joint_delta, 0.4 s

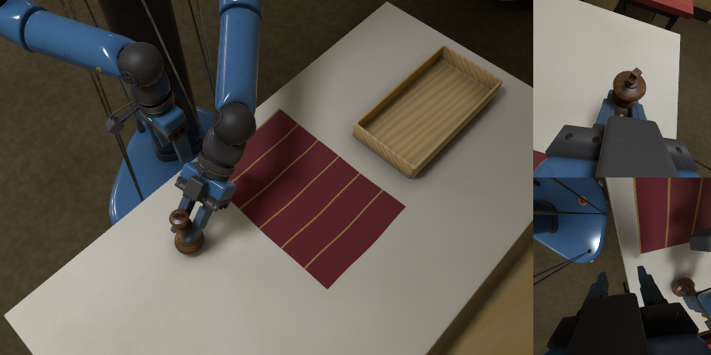R joints -46 -15 106 -3 -84 -69, 289 -19 63, 13 5 -99, 90 41 14, 54. L joints -23 -2 80 40 -40 -55, 476 -50 61, 43 -63 -65, -82 -57 0, 25. Torso joints 791. Base. Camera 892 -21 924, -47 15 -87, 35 94 -2

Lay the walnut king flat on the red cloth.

L543473598451403757475 B500500500
